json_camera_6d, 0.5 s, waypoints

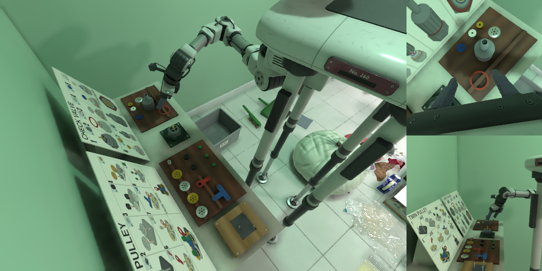R -189 -160 933, -47 53 71, 2 -80 60, 75. Base. Camera 744, -1 -60 -80
{"arm": {"position": [-0.189, -0.160, 0.933], "rotation": [-0.881, -0.297, -0.368, 0.016, -0.797, 0.604], "gripper": 0.075}, "base": [0.000, 0.000, 0.000]}

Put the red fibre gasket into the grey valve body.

{"arm": {"position": [-0.189, -0.129, 0.986], "rotation": [-0.882, -0.298, -0.365, 0.024, -0.802, 0.597], "gripper": 0.065}, "base": [0.000, 0.000, 0.000]}
